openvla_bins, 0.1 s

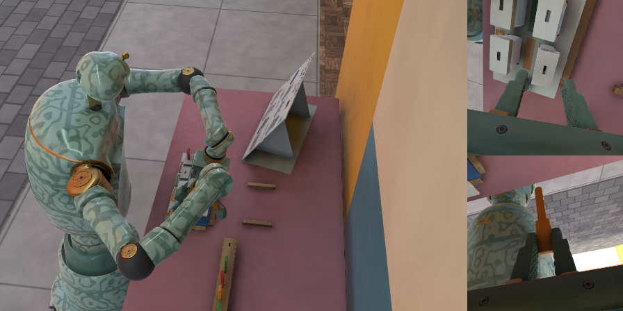R -175 168 1510, -62 49 61, -14 70 -70, 18. L -92 90 1715, -24 67 70, 96 26 9, 44. Base. Camera 2244, 1 -71 -71

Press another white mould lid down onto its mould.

128 128 128 128 128 128 0 126 130 131 128 128 128 103 128 128 128
